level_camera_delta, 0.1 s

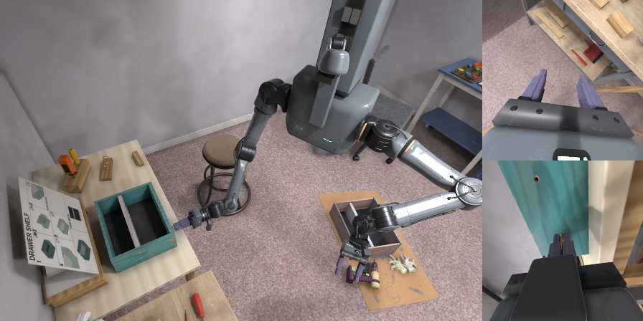R -243 1287 768, -87 0 -49, 0 100 0, 7. L 461 1105 471, -24 77 -60, -93 0 37, 60. Base. Camera 2222, 4 72 69, 100 -5 0

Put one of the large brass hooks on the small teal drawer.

R499500501501500500538 L500500500 B500500500
